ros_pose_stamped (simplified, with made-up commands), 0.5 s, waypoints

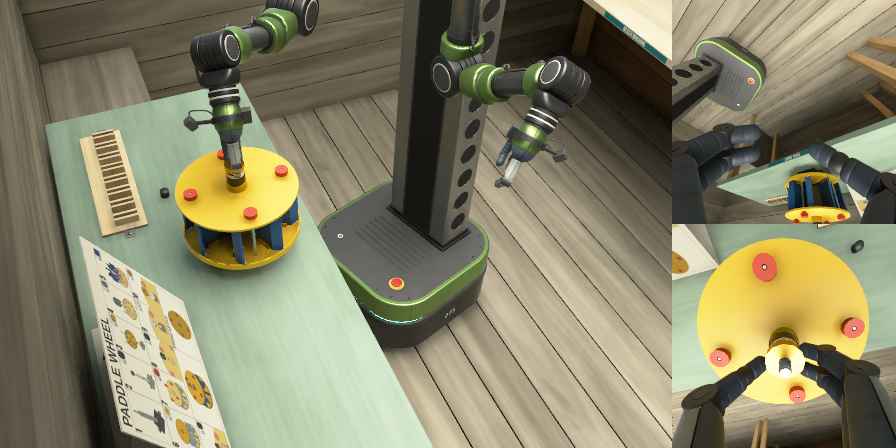R 650 118 235, -2 -1 -100, -44 -90 1, 32, tips 0 -26 144, 12 24 146, -12 23 146. L 234 479 202, 18 -30 -94, 87 50 0, 45, tips 0 32 129, 12 -30 130, -12 -31 131. Base. Camera 1232 1141 1230, -45 -54 -71, -76 64 -1
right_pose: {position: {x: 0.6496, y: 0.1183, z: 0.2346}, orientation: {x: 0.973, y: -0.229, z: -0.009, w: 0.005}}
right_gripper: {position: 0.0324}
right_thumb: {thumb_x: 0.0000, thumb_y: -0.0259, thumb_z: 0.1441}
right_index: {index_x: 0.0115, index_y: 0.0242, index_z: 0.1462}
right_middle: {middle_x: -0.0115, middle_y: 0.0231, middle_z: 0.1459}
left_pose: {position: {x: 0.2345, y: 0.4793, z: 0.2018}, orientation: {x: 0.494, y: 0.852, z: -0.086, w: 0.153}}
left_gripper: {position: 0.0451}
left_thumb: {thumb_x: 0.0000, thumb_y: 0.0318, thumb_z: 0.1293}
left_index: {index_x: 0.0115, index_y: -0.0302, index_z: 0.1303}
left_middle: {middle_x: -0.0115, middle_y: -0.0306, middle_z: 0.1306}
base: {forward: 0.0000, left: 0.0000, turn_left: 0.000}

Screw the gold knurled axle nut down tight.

right_pose: {position: {x: 0.6518, y: 0.1184, z: 0.2349}, orientation: {x: 0.913, y: -0.407, z: -0.002, w: -0.002}}
right_gripper: {position: 0.0179}
right_thumb: {thumb_x: 0.0000, thumb_y: -0.0161, thumb_z: 0.1414}
right_index: {index_x: 0.0115, index_y: 0.0159, index_z: 0.1441}
right_middle: {middle_x: -0.0115, middle_y: 0.0157, middle_z: 0.1441}
left_pose: {position: {x: 0.2344, y: 0.4793, z: 0.2018}, orientation: {x: 0.494, y: 0.852, z: -0.086, w: 0.153}}
left_gripper: {position: 0.0456}
left_thumb: {thumb_x: 0.0000, thumb_y: 0.0328, thumb_z: 0.1295}
left_index: {index_x: 0.0115, index_y: -0.0300, index_z: 0.1302}
left_middle: {middle_x: -0.0115, middle_y: -0.0309, middle_z: 0.1307}
base: {forward: -0.0002, left: 0.0000, turn_left: 0.000}
